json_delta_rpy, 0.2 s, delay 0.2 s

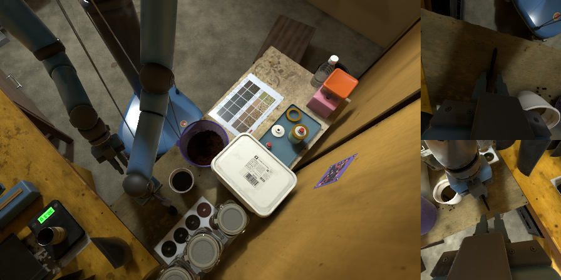R 454 -100 119, 61 19 -77, 30 -96 0, 18. L 554 -35 24, 0 0 -100, -56 83 0, 22. Base. Camera 719 146 952, -32 9 -94, 28 96 0

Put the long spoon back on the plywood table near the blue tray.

{"left": {"position": {"x": -0.7, "y": -0.3, "z": -0.7}}}
